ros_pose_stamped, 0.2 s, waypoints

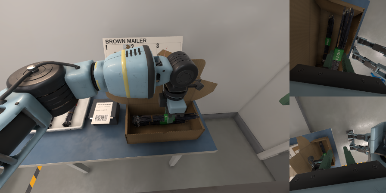R 284 -259 374, 0 0 -100, -100 0 0, 36. L 433 -113 134, -5 0 -100, -100 -1 5, 26. Base. Camera 194 -5 525, 66 -4 -75, -6 -100 0
right_pose: {position: {x: 0.2840, y: -0.2592, z: 0.3736}, orientation: {x: 0.707, y: -0.707, z: -0.001, w: 0.002}}
right_gripper: {position: 0.0360}
left_pose: {position: {x: 0.4332, y: -0.1127, z: 0.1342}, orientation: {x: 0.710, y: -0.704, z: -0.016, w: 0.018}}
left_gripper: {position: 0.0265}
base: {forward: 0.0000, left: 0.0000, turn_left: 0.000}

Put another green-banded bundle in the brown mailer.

right_pose: {position: {x: 0.2846, y: -0.2589, z: 0.3727}, orientation: {x: 0.707, y: -0.707, z: -0.001, w: 0.002}}
left_pose: {position: {x: 0.4333, y: -0.1118, z: 0.1159}, orientation: {x: 0.712, y: -0.702, z: -0.014, w: 0.018}}
left_gripper: {position: 0.0000}
base: {forward: -0.0006, left: 0.0001, turn_left: 0.000}
